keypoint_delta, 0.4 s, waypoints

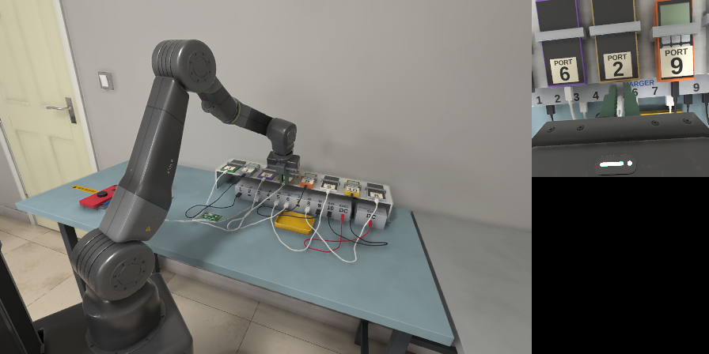R 92 396 889, 12 92 36, 94 0 -33, 10. Base. Camera 505, 2 40 92, 100 -5 0

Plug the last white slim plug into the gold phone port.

R500500500490500503510500496
